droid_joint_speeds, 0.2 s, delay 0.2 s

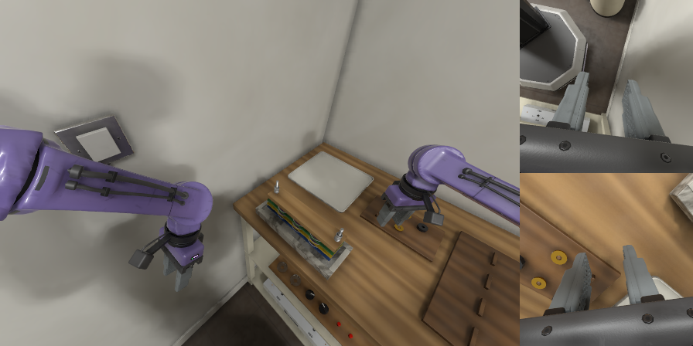R joints 127 82 56 113 -48 -111 64, 435 -390 965, 0 1 -100, -2 100 1, 37. L joints 161 1 24 128 0 -70 12, 315 180 962, -29 29 -91, 71 71 0, 39. Torso joints 725. Base. Head -3 43. Camera 133 -4 1446, 73 -4 -68, -5 -100 0

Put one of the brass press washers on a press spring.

[-0.08, -0.04, -0.07, -0.28, -0.09, 0.19, -0.34, 0.60, 0.00, 0.00, 0.00, 0.00, 0.00, 0.00, 0.00, 0.58, 0.000, 0.000, 0.000, 0.00, 0.00, 0.00]
